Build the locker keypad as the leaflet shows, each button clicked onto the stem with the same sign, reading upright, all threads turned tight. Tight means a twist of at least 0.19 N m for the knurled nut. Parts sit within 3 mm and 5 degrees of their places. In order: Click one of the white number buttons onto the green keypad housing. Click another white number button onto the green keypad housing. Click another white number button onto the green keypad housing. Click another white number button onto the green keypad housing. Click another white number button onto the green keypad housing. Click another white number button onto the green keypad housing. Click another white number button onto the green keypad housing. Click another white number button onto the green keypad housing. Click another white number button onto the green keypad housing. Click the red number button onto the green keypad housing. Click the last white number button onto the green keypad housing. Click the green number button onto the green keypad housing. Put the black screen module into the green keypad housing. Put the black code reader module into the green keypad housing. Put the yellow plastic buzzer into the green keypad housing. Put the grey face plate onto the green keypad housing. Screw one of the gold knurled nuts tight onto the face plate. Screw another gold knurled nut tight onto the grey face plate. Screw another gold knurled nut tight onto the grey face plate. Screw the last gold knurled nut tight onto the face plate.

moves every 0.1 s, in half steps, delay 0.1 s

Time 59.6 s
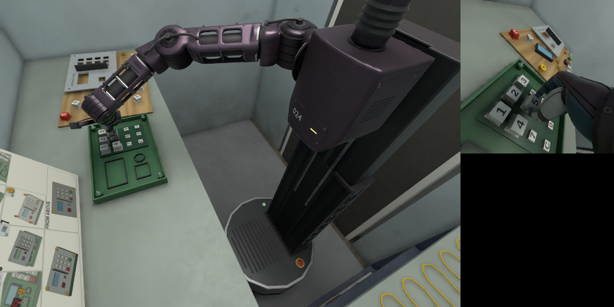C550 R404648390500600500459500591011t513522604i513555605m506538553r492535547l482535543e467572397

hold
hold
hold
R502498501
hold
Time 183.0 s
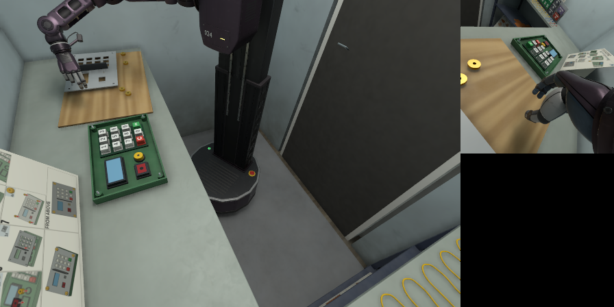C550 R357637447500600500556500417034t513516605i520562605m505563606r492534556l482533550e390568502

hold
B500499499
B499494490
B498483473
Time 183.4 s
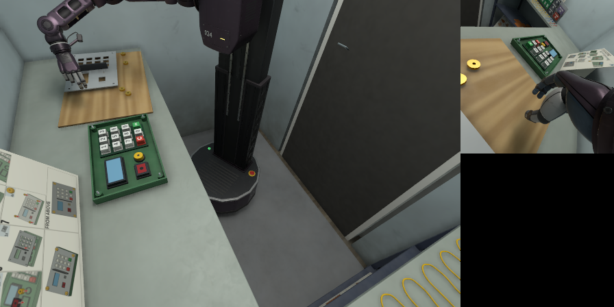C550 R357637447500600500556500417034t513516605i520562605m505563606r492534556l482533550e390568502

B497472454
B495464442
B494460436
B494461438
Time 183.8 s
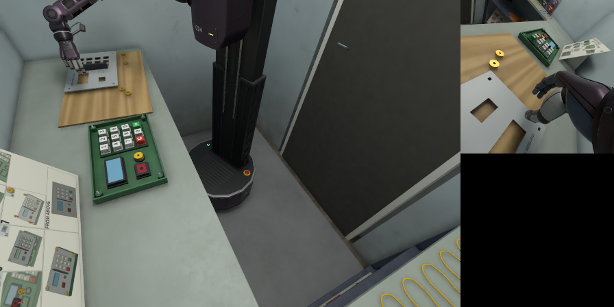C550 R343638482500600500542500409034t513516605i520562605m505563606r492534556l482533550e385568530

B496468448
B497478465
B499490484
hold
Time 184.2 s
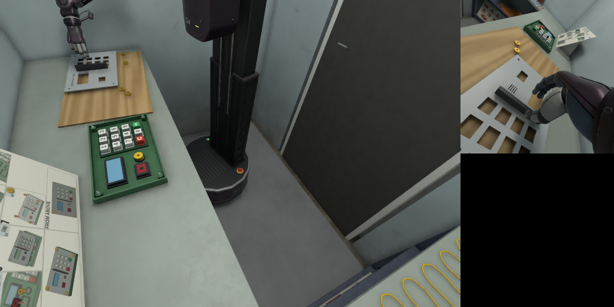C550 R338637507500600500532500405034t513516605i520562605m505563606r492534556l482533550e384568551

hold
hold
hold
hold
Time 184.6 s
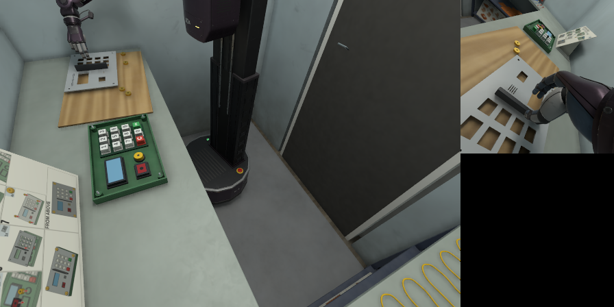C550 R338637506500600500533500405034t513516605i520562605m505563606r492534556l482533550e384568550

hold
hold
R505512495t500502499m500499499
R504530493500498500500t500506499i500498500m500497499r500500499l500500499
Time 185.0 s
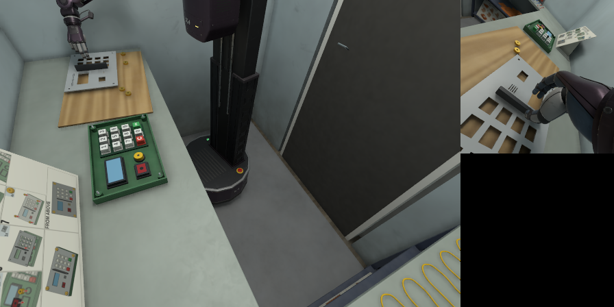C550 R338637506500600500533500405034t513516605i520562605m505563606r492534556l482533550e384568550

R504546491t500502500m500498500l501500500
R502554493t500504500m500498500l500500499
R503548497t500499500i500501500m500501500l500500501
R504538499i500499500m501500500
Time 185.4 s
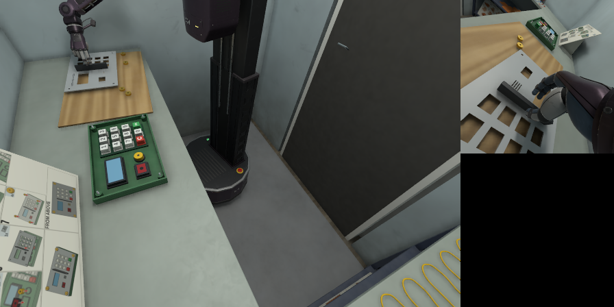C550 R338648505500600500533500406027t513521604i520561605m505560605r492534555l482533550e383573545

R502524499t500498500
R502514499i500499500
R502506499
Rm499500500l500500499
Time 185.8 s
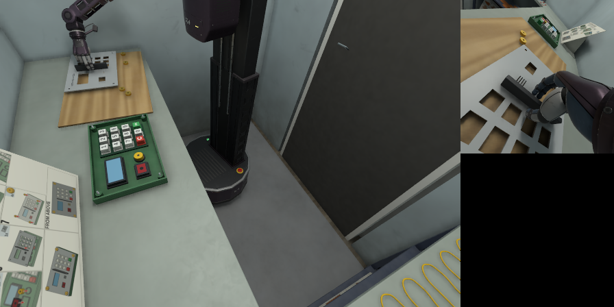C550 R338651505500600500533500406028t513519604i520560605m506560605r492534555l482533551e383576544

hold
Rr500500501
hold
Rt500504500i500496500m500495500
hold
Rt500504500i500496500m500495500
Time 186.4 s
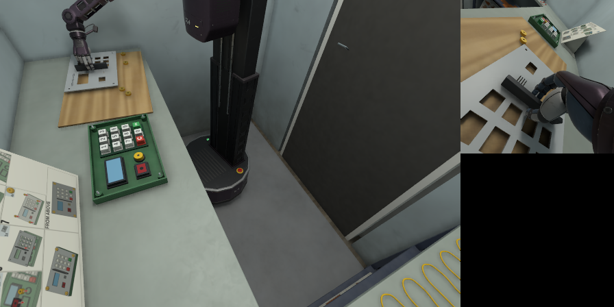C550 R338651505500600500533500406023t513521604i520557605m505557605r492534556l482533550e383576544

Rt500504500i500496500m500495500
Ri500496500m500495500
Rt500503500i500495500m500495500
Rt500503500i500495500m500495500
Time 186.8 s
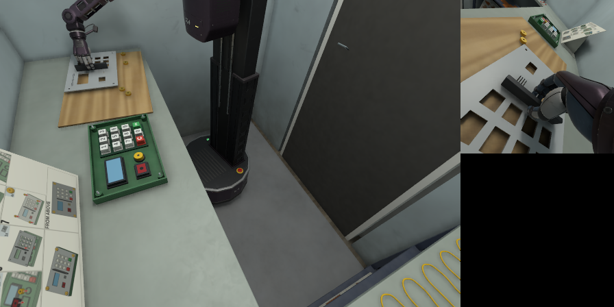C550 R338651505500600500533500406014t513525604i520552605m505551605r492534556l482533550e383576544

Rt500504500i500495500m500495500
Rt500504500i500495500m501500500
Rt500504500i500495500m500501500
Rt500502499i500499499m500498499
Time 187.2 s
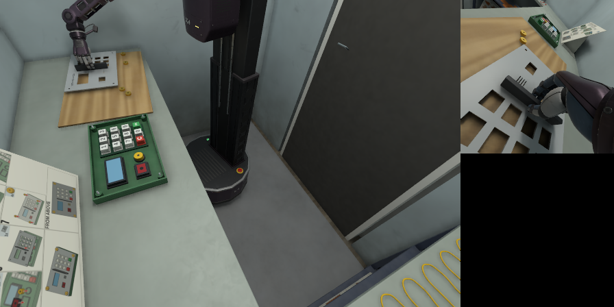C550 R338651505500600500533500406008t513528605i520548606m506550606r492534556l482533550e383576544

Rt500507498i499496498m499494498r500500498l500500499
Rt501512496i498494497m500492497l501500498
Rt501513495i498493497r500500497
Rt501513495i499493497m500493497l501501498
Rr500500498l501500498
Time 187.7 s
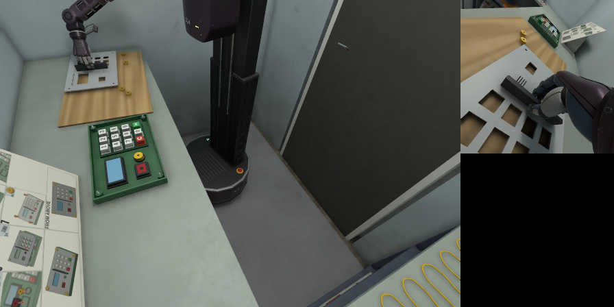C550 R338651505500600500533500406005t513529604i520547605m506547605r492534553l483533547e383576544

Ri499493498r500500498l500500498
Rr500500498l500500498
hold
Rt502513496r500500498l500500498
hold
hold
hold
hold
Rt501513495
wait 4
R502480499
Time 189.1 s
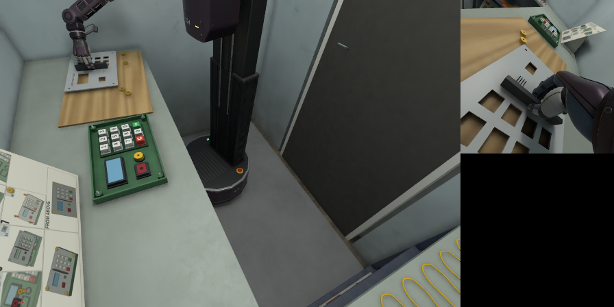C550 R338651505500600500533500406005t513529604i520547605m506547605r492534549l482533544e383576544

R504462499
R505438495
R512424484
R521424469
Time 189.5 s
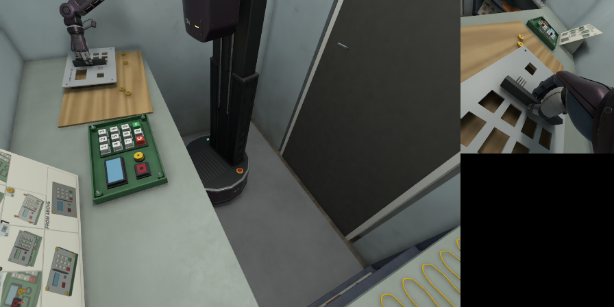C550 R339642504500600500533500406005t513529604i520547605m506547605r492534549l482533544e384571548

R531438454e503470518
R537460440500498500500e499474504
R543476432
R545490429
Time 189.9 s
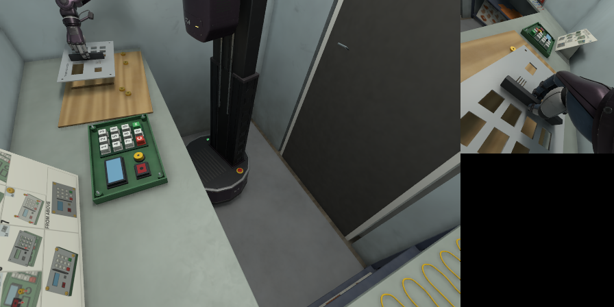C550 R345634493499600501534501406005t513529604i520547605m506547605r492534549l482533544e384565550

R547494429
R547496429498498499500
R547496429
R544498428
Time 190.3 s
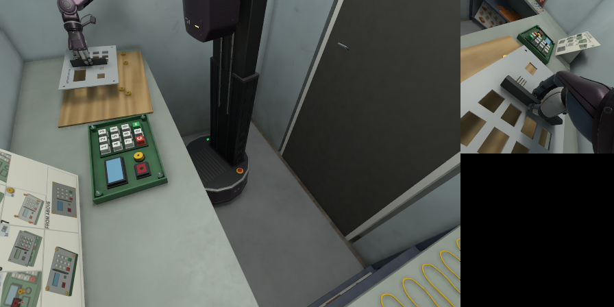C550 R352633481500600500535500406005t513529604i520547605m506547605r492534549l482533544e383565548

R544496428
R545496429500498500500e487496466
R547496429e485494461
R547496429e483494455
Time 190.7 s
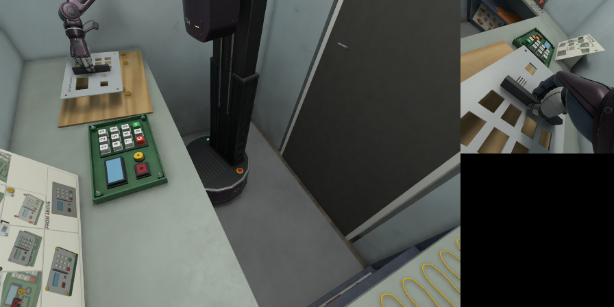C550 R361633466500600500536500407005t513529604i520547605m506547605r492534549l482533544e380565540

R547496429e486494456
R547496429500498500500
R547496429
R547496429
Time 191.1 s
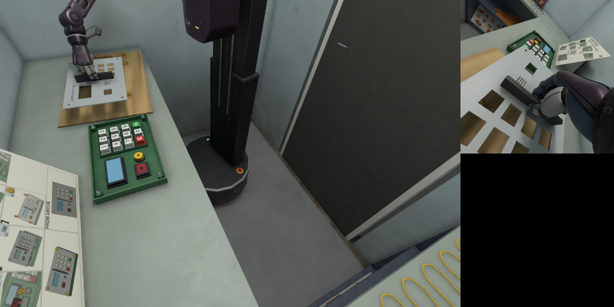C550 R370633452500600500537500407005t513529604i520547605m506547605r492534549l482533544e377564531

R545496429
R545496429
R545498431498498501500e495494437
R547496431
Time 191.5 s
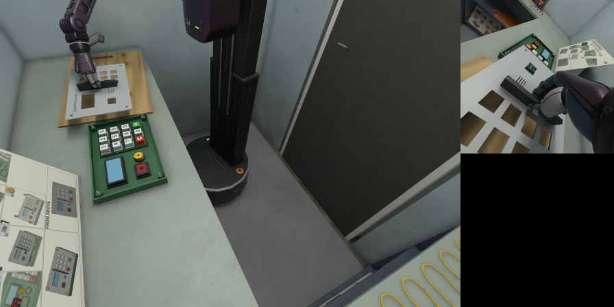C550 R377633440500600500537500407005t513529604i520547605m506547605r492534549l482533544e376564522

R547496429
R547498429
R545496429501498502500
R547496429e510492425
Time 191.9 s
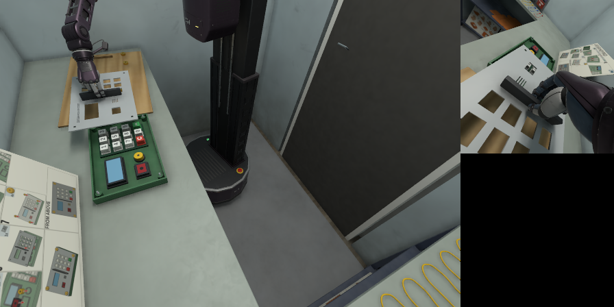C550 R385633426500600500538500407005t513529604i520547605m506547605r492534549l482533544e376563509

R545496431e513490428
R547496431e516494431
R545496431e519502434
R545496429500498500500e524504429
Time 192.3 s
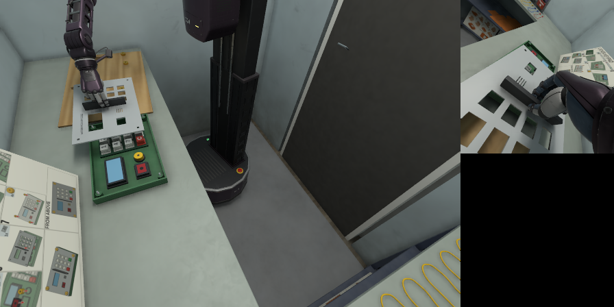C550 R394633411500600500538500408005t513529604i520547605m506547605r492534549l482533544e379563492

R545496429e528506428
R545498429e531508431
R547496431498500501500e533510433
R547496431498498501500e538510434
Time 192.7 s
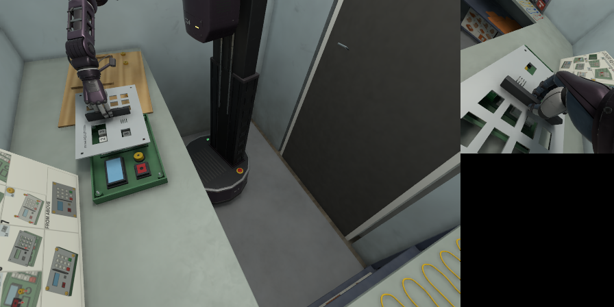C550 R403633397500600501539500408005t513529604i520547605m506547605r492534549l482533544e385564478

R547496431e542510434
R545496431e545516438
R545498431e549520439
R542506434e554522441
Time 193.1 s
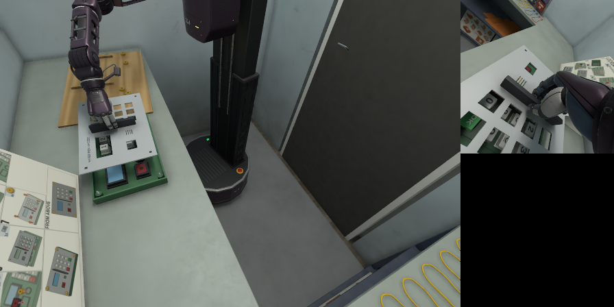C550 R411633383500600500540500408005t513529604i520547605m506547605r492534549l482533544e393567466

R538516442e555534445
R525526464e539542470
R511532487e522546490
R500526500
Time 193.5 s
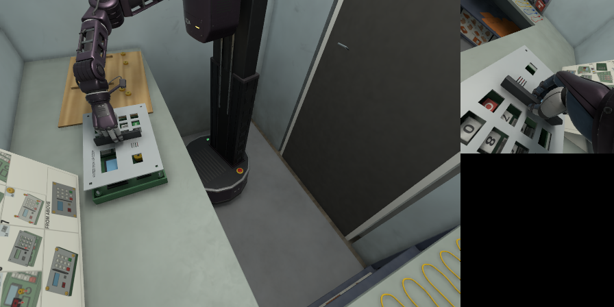C550 R416638375500600500540500408005t513529604i520547605m506547605r492534549l482533544e402575459

R499514502498498501500
R502504501
hold
R502498501
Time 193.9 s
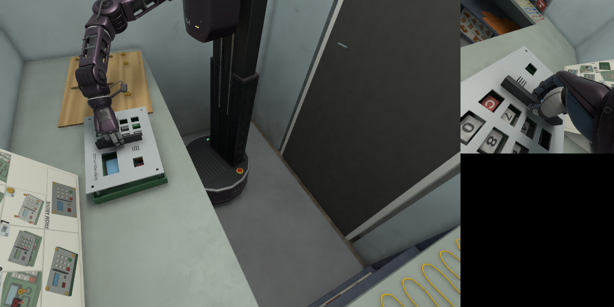C550 R416640375500600500541500409005t513529604i520547605m506547605r492534549l482533544e402577459

hold
hold
hold
hold
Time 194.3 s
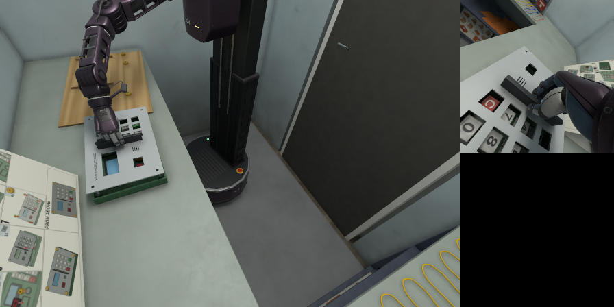C550 R416641375500600500541499409005t513529604i520547605m506547605r492534549l482533544e402577459

hold
hold
R503498503
hold
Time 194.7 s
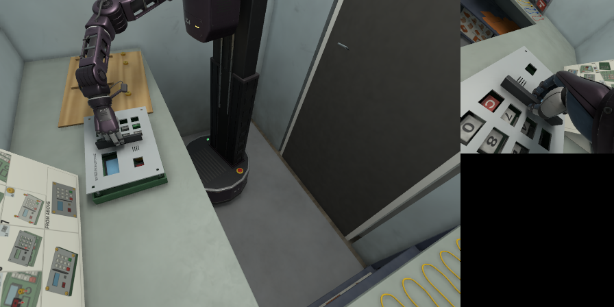C550 R416641375500600500541500409005t513529604i520547605m506547605r492534549l482533544e402577459

hold
hold
R504508499e506518500
R504520499500498500500e512530499
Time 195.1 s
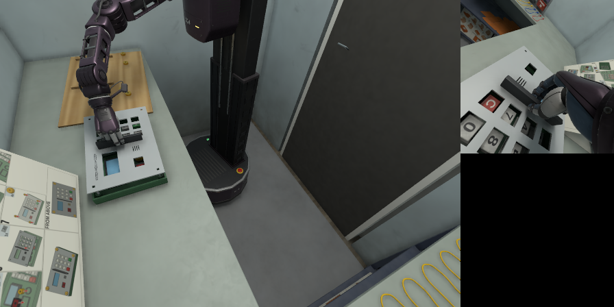C550 R416641375500600499541500409005t513529604i520547605m506547605r492534549l482533544e402578459

R504518501e510528499
R502506501e504510499
hold
R502498501
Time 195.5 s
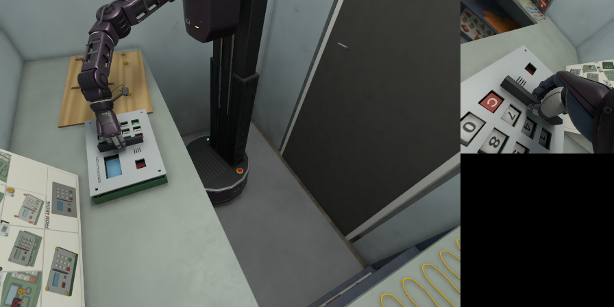C550 R416644375500600500542500409005t513529604i520547605m506547605r492534549l482533544e403581459

hold
hold
R502498499
R502498499500502500500
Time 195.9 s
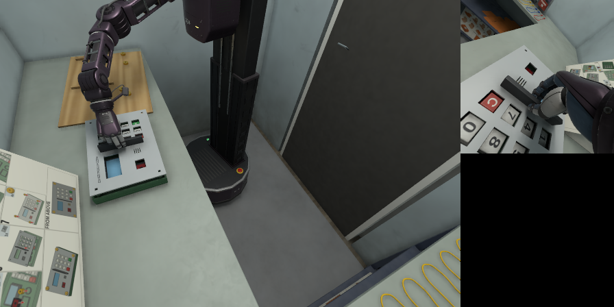C550 R416644375500600500542499409005t513529604i520547605m506547605r492534549l482533544e404581459

R502498499
hold
hold
hold
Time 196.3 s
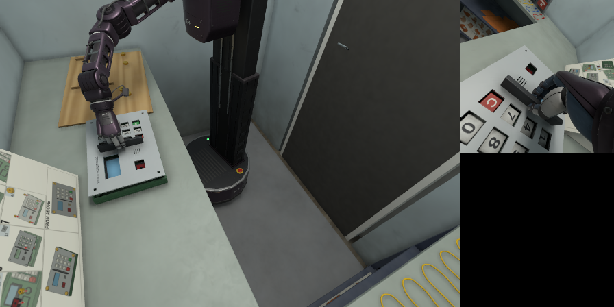C550 R416644375500600500541499409005t513529604i520547605m506547605r492534549l482533544e404581459

hold
R504498499500498500500
hold
hold
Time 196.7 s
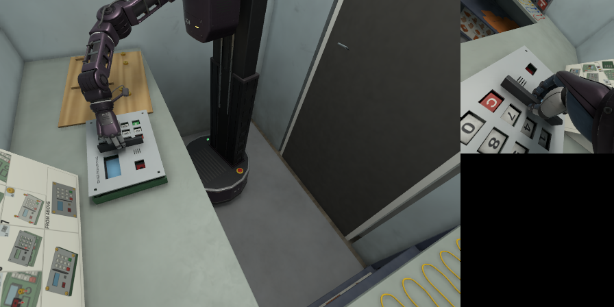C550 R416644375501600500542499409005t513529604i520547605m506547605r492534549l482533544e404582459

hold
hold
hold
hold
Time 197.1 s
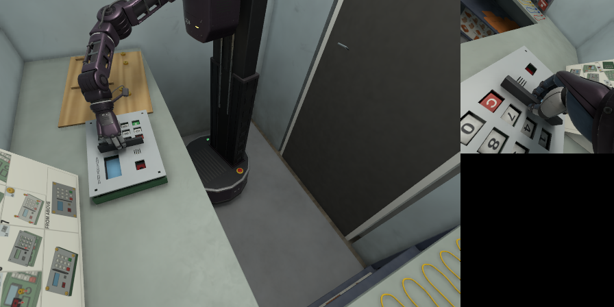C550 R416644375501600500542499409005t513529604i520547605m506547605r492534549l482533544e404582459

R501498502e501508502
R501496504501502502500e499512502
Re497506505
R501496502
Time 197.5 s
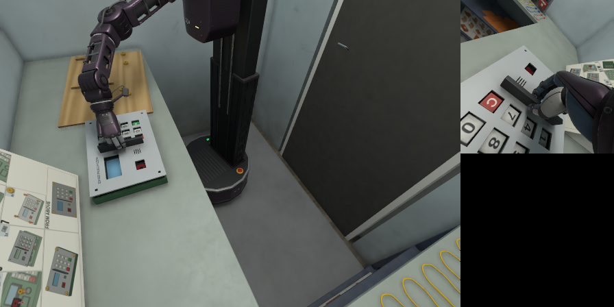C550 R416644375500600500541500409005t513529604i520547605m506547605r492534549l482533544e404583460

hold
hold
hold
R504498501499500498500
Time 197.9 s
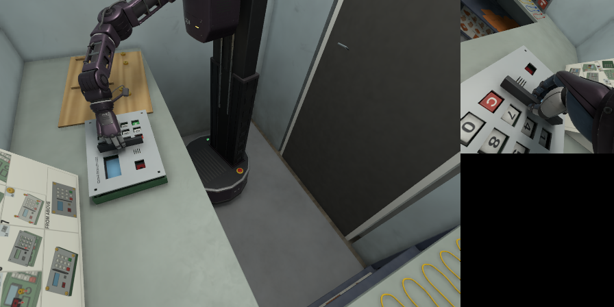C550 R416644375500600500541500409005t513529604i520547605m506547605r492534549l482533544e404583460

hold
R504500501
hold
R502502501
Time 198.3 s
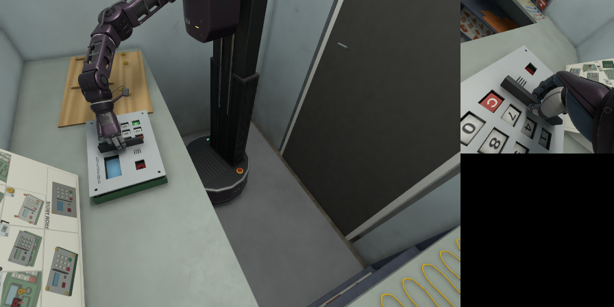C550 R416645375501600500541499409005t513529604i520547605m506547605r492534549l482533544e404584460

R502502499
R502502499
R502502501
R502502501
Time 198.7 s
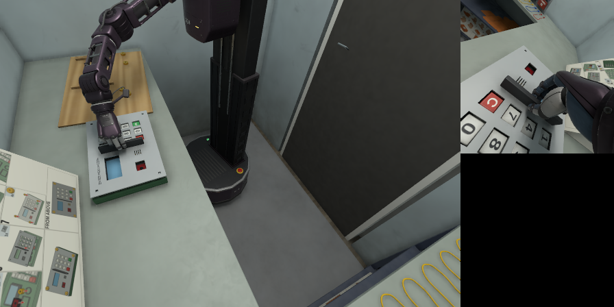C550 R416646375501600500541499409005t513529604i520547605m506547605r492534549l482533544e405584459

hold
hold
hold
R502500501
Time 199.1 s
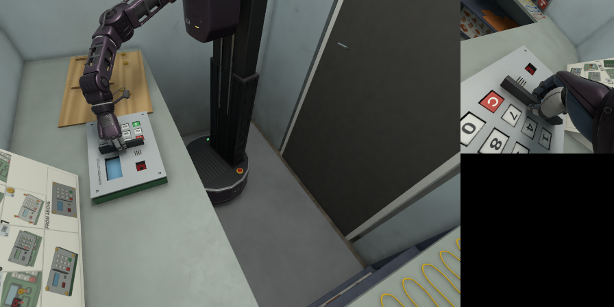C550 R416646375501600500541499409005t513529604i520547605m506547605r492534549l482533544e405585459

R502504501
R502506501
R502506501
R502506501
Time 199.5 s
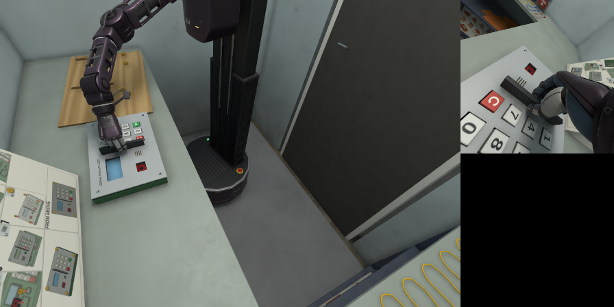C550 R416648375501600500541499409005t513529604i520547605m506547605r492534549l482533544e406585459

R502506501
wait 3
R502500501t501507498i499497499m500497499
Rt501500500i500499500m500499500
R504498501t500498500i500502500m500502500
R502496501t500496500i500504500m500504500
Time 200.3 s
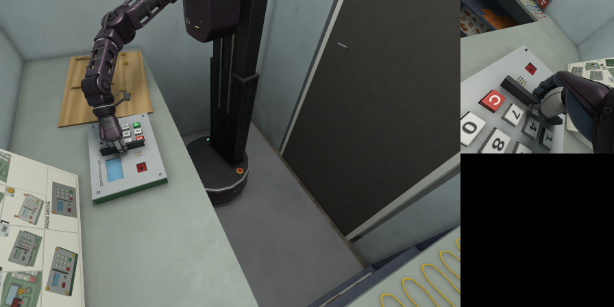C550 R416649375501600499541499409007t513528604i520548606m506548606r492534549l482533544e406586459

R502482501t500491500i501511500m500512500r500500502l500500501
R501464502t500491500i500510500r500500503l500500503
R502458499t500495500m499507500r500500503l500499503
R502466499r500500503l500500504
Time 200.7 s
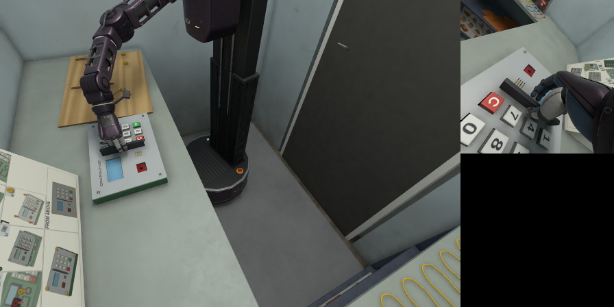C550 R416644375501600500541499409026t513519604i520558605m506558606r492534552l482533546e404583460

R502482501t500501500r499500503l500500503
R502490501
hold
Rr500500501l500500501
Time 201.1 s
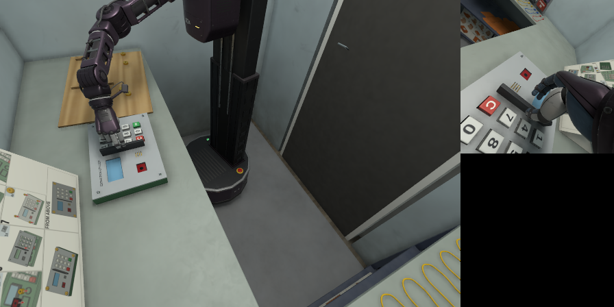C550 R416641375501600500541499409027t513520604i520559605m505559606r491534555l482533549e403582460

hold
Rt500499500i500501500m500499499
Rt499493502i499509502m500492495
Rt499482501i496520501m499482481
Rt500475500i495525499m499481469
Rt501477498i495521497m501487466
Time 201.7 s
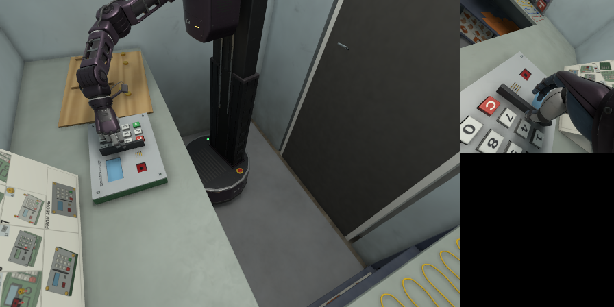C550 R416641375501600500541499409038t512509606i518573607m504545593r491534555l482533550e403582460

Rt501485497i496511497m501496479
Rm501498491
Ri499502499m500499495
hold
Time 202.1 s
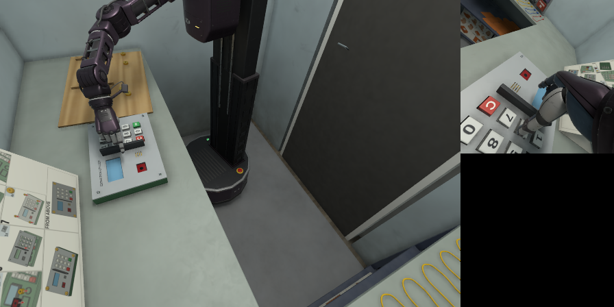C550 R416641375501600500541499409059t513490603i513587604m505537566r491534555l482533550e403582460

R501498504t500509502i500495501
R497484518500502500500t500517502i500488501
R490474538500504500500i500489500e452472538
R478476577500510500500t500511500i500493499
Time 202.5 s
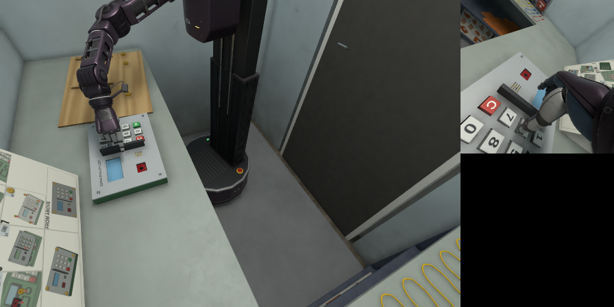C550 R416639377501600499540499408044t513501605i513578607m505536563r491534555l482533550e399580463

R470488610500514500500t500509499i500493499
R467498629500516500500t500502500i500497500
R467500634502516499500t500504500i500494500m500500499r500500499l501500499
R468500631501516498500t500503500i500496500m500501500r501500500l501500500
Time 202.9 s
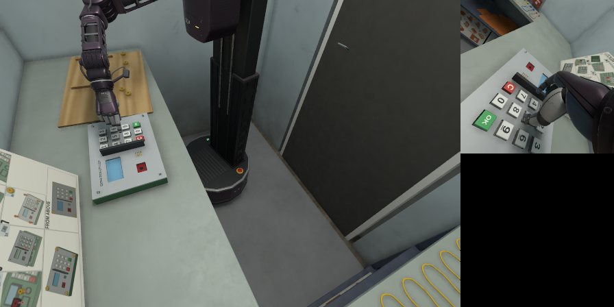C550 R411637394500600499533499406031t513510605i513570605m505536562r491534555l482533550e386575478

R466500632502516499500i500495500m500501500r500500501
R467500629502516499500t500503500i500496500m500500501r500500501e469490627
R467500629502516499500e480488628
R468500631502516499500t500508499i500492499m500499499r500500498l500500499
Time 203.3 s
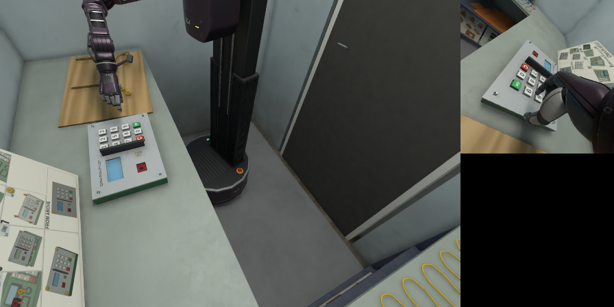C550 R404637419500600499523499403026t513512605i513565605m505537562r492534556l483533550e378574503

R468502631502514499500t500502500i500497500m500500499r500500499l499500500
R466500630502516499500t500507499i501492499m500500498r500500499l500500499
R466500626502516499500t499498500i499503500m500500501r500500501l500500501
R474500607502514501500i499504500m500500501
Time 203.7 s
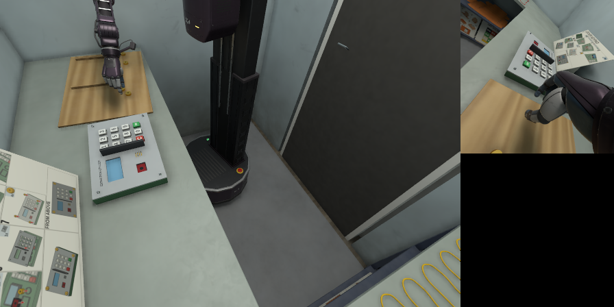C550 R397637448501600499511499401017t513518604i514558605m505536561r492534555l482533549e379571535

R481500580502510501500
R489500549
R492502525
R498500509
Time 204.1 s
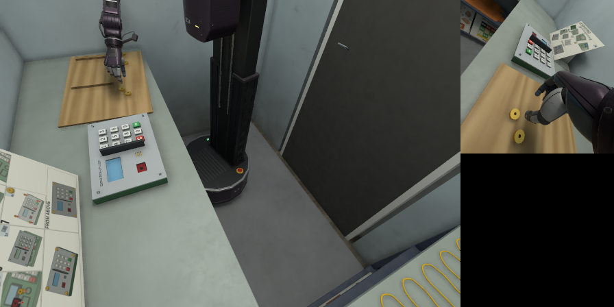C550 R393637462500600500505500400022t513515604i512564605m505536562r492534556l482533550e383569547

hold
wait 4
R501500498
R501500496
hold
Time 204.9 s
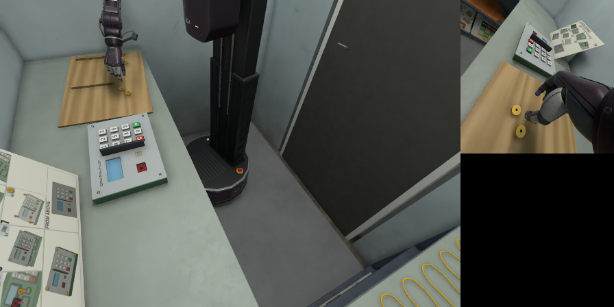C550 R393637463500600500505500400022t512515604i512564605m505536562r492534556l482533550e383569547

hold
R502500499
hold
R502512499
R504532499
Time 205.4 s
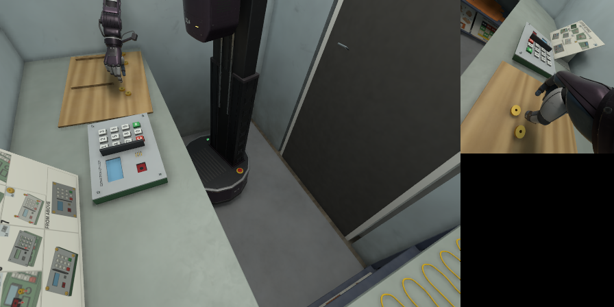C550 R392638463500600500505500400022t512515604i512564605m505536562r492534556l482533550e383569547

R504554499
R502572499
R502576499e498534480
R502568499e498528480
